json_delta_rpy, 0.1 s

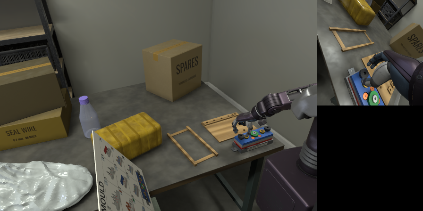R 458 -72 93, 0 0 -100, 79 62 0, 36, tips 13 15 104, 20 63 105, 5 64 105, -9 34 55, -18 32 50. Base. Camera -256 405 741, 84 -14 -52, -20 -98 -7

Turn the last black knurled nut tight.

{"arm": {"position": {"x": 0.0, "y": 0.0, "z": -4.0}}}
